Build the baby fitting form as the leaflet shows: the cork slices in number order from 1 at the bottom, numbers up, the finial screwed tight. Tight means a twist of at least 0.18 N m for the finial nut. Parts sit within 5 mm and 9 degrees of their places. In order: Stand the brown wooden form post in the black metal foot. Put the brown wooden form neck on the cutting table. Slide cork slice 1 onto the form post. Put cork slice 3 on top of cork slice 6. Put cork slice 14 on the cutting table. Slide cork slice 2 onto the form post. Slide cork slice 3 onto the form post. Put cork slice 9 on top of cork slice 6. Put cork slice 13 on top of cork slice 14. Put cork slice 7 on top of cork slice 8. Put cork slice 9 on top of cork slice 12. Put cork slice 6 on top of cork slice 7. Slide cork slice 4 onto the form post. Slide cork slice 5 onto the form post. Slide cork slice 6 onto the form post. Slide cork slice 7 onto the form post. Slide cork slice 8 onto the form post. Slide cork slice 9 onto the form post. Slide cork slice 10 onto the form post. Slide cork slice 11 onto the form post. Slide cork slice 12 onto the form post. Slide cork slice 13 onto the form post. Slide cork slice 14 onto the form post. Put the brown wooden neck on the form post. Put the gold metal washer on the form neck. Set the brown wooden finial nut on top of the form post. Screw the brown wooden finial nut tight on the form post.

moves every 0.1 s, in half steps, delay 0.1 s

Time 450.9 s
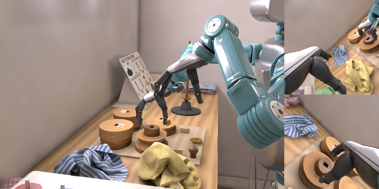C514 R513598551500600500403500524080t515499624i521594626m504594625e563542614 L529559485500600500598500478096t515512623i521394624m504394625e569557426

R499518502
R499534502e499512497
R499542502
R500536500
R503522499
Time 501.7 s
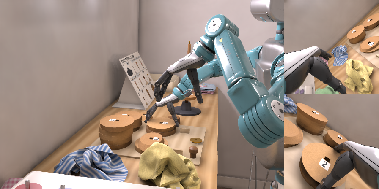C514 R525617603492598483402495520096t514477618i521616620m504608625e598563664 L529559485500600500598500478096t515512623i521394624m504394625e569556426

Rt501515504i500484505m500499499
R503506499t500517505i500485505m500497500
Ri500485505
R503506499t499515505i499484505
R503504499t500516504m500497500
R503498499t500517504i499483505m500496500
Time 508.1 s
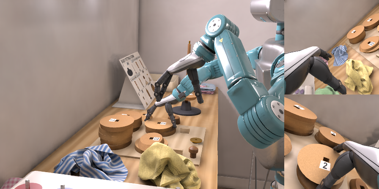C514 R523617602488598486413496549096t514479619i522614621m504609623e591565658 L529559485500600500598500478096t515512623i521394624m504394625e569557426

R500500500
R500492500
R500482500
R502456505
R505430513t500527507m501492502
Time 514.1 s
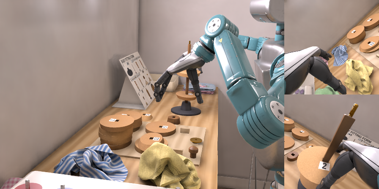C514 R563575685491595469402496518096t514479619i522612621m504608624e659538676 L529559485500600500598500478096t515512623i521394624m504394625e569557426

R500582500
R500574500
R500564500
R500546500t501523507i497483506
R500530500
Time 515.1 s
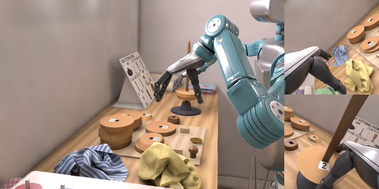C514 R563599686490595469402496518096t515479619i521613621m504608624e658539677 L529559485500600500598500478096t515512623i521394624m504394625e569557426

Rt500505503i499496502m500498501
Rt500499500i500501500m500501500
Rt500499499i500501499m500501499
Rt500500499i500501499m500502498
Rt500498498i500502499m500502498
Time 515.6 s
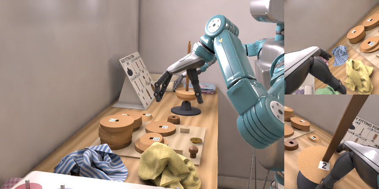C514 R563599685491595469402496518096t515477619i522615620m503610624e658539677 L529559485500600500598500478096t515512623i521394624m504394625e569557426

Rt500496497i500506496m501506496
Rt499492493i500510492m501511493
Rt500495496i499506494
Rt497499498i499502497m500506496
Rt500502500
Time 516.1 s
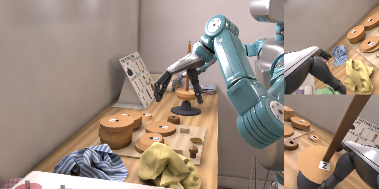C514 R563600685491595469402496518096t515470613i522623614m504620617e658539677 L529559485500600500598500478096t515512623i521394624m504394625e569557426

Ri500499501
R500492500t502500500
R500462500
R500430500
R500406500
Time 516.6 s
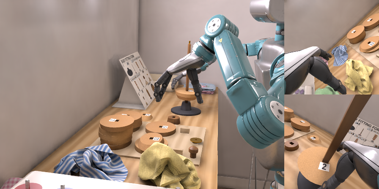C514 R563596685491595469402496518096t514473614i521622614m504622615e658539677 L529559485500600500598500478096t515512623i521394624m504394625e569557426

R500394500
R500390500
R500390500
R498392499
R498390499
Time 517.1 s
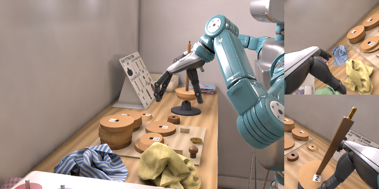C514 R563569685491595469402496518096t515472614i521622614m504622615e659537677 L529559485500600500598500478096t515512623i521394624m504394625e569557426

R499390497
R501396487
R505426454
R505458419
R499486399
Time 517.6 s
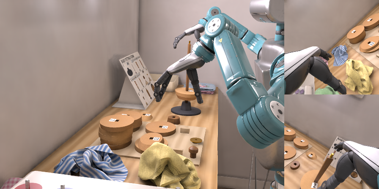C514 R563542681491595469402496518096t515472614i521622614m504622615e650536678 L529559485500600500598500478096t515512623i521394624m504394625e569557426

R485508395
R464526403500500500500
R447536413502500501500
R437542420503500499500e444502508
R435544421503500499500e436498507
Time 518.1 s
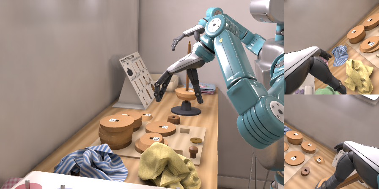C514 R557545655491595471402496518096t515472614i521622614m504622615e647537679 L529559485500600500598500478096t515512623i521394624m504394625e569557426

R434544423e429500501
R434544423502500501500e418506497
R433544424504500500500e414510492
R434544423e409506484
R436544423502502501500
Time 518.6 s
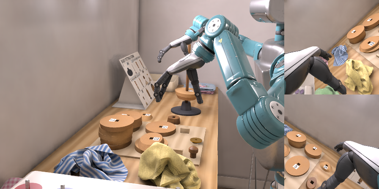C514 R539557635492596474402497518096t515472614i521622614m504622615e626537679 L529559485500600500598500478096t515512623i521394624m504394625e569557426

R436544423502502501500
R433546424504502502500
R433546424
R434544423503500499500
R434544423503500499500e417510446
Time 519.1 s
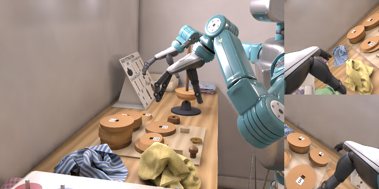C514 R521568614491597476402496520096t515472614i521622614m504622615e601541670 L529559485500600500598500478096t515512623i521394624m504394625e569557426

R434544423504502502500
R435544425504502502500
R435544425504502500500
R433544424
R433544424
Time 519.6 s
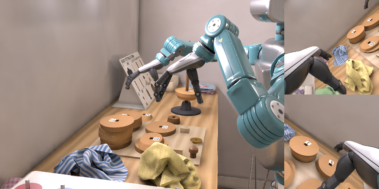C514 R504580593493598479402497520096t515472614i521622614m504622615e580545653 L529559485500600500598500478096t515512623i521394624m504394625e569557426

R435544425504500502500e449512414
R435544425e451510404
R435542425504502502500e459512399
R441540435e469512403
R453532448502502501500
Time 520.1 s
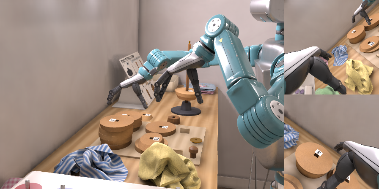C514 R486592573493598482402497521096t515472614i521622614m504622615e567549628 L529559485500600500598500478096t515512623i521394624m504394625e569557426

R473518473
hold
hold
hold
hold
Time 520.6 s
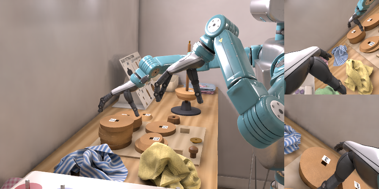C514 R480596566493598483402496522096t515472614i521622614m504622615e564550616 L529559485500600500597500478096t515512623i521394624m504394625e569557426

hold
R497516501500498500500
R497534501
R498542499
R498536499
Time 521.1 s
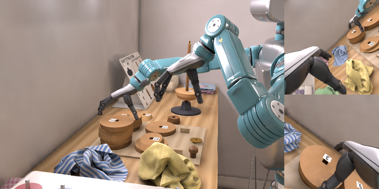C514 R479601566493598483402496521096t515472614i521622614m504622615e564552616 L529559485500600500598500478096t515512623i521394624m504394625e569557426

R500522500
hold
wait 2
Ri500493505m500495504
Ri500487508m500489508
Ri500486509m500488508
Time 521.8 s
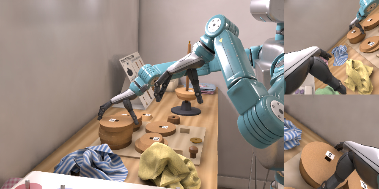C514 R479605566493598483402496521096t515472614i521621615m504621616e564555615 L529559485500600500598500478096t515512623i521394624m504394625e569557426

Ri500497502m500487507
Rt500504502i500495502m500501499
Rt500509504i500492502m500502497
hold
Ri499490504m500500499
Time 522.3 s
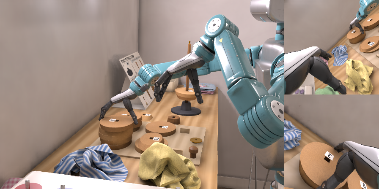C514 R479604566492598483402496521096t516475615i521617619m504612622e564555615 L529559485500600500598500478096t515512623i521394624m504394625e569557426

Ri499487505m500497501
Rt499502501i499486506m500496501
hold
Rt498503501i499484506m500495501
Rt498505502i499483506
hold
R500502500t499506502i499482506m501495501
R500498500t499508502
R500494500
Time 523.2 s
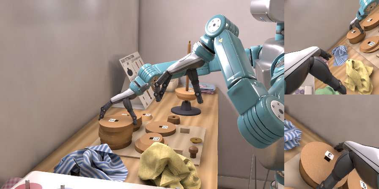C514 R479604566493598483402496521096t516478617i522617618m504612621e564554615 L529559485500600500598500478096t515512623i521394624m504394625e569557426

R500486500t499509503i499481506m500494501
R503468503
R509444510500498500500
R520432529500496500500
R536434553500494500500e515466579
